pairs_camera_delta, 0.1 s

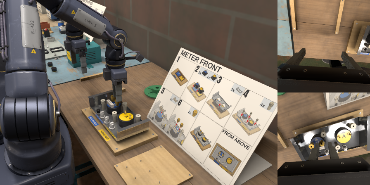R -79 13 971, 1 88 48, 35 45 -82, 27. L -256 -116 1118, 1 87 49, 53 41 -74, 110. Base. Camera 595, 0 -87 -49

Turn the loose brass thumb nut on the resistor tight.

R: position x=+16 y=+3 z=-43 rotation rx=-0.1 ry=+6.4 rz=+3.6 grip=+40 | L: position x=+0 y=+0 z=+0 rotation rx=+0.1 ry=+0.0 rz=+0.0 | base forward=+0 left=+0 turn_left=+0.0
